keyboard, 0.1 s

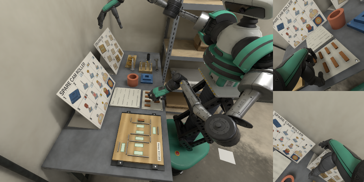R -141 225 785, 3 100 -1, -100 3 1, 96, tips 15 -12 123, 21 106 124, 4 106 125, -13 107 122, -28 104 102. L 153 615 580, 0 100 0, 100 0 -9, 31, tips 16 -15 108, 16 -78 108, 6 -44 74, -10 -40 66, -22 -39 59. Base. Camera 657, 2 68 73, 100 -3 0

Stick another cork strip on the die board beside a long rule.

L> d1 f7 w1
